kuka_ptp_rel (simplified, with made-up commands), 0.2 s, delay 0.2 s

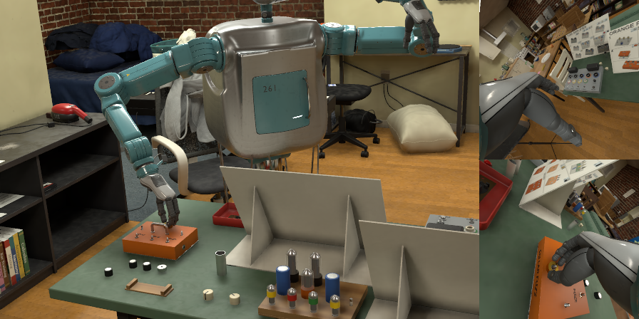R joints -52 63 25 109 72 -28 -15, 299 -475 68, 0 -1 -100, 97 24 0, 21, tips 15 29 124, 24 66 126, 6 65 125. L joints 82 58 -29 119 76 -115 45, 415 315 492, 0 0 -100, -100 0 0, 96, tips 15 12 123, 21 -106 124, 4 -106 125. Torso joints 388. Base. Camera 1996 -953 807, -88 37 -31, 41 91 -6

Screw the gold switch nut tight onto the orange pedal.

R: PTP_REL {A1 9.57, A2 0.45, A3 -4.29, A4 -7.43, A5 11.86, A6 -12.89, A7 -24.67}
R: GRIP(30.2)
R: SET_thumb({thumb_x 0.0, thumb_y -1.1, thumb_z 0.0})
R: SET_index({index_x 0.0, index_y 1.0, index_z 0.0})
L: PTP_REL {A1 -0.31, A2 0.19, A3 0.08, A4 0.16, A5 0.00, A6 0.21, A7 -0.01}
SET_torso({t1 1.1})
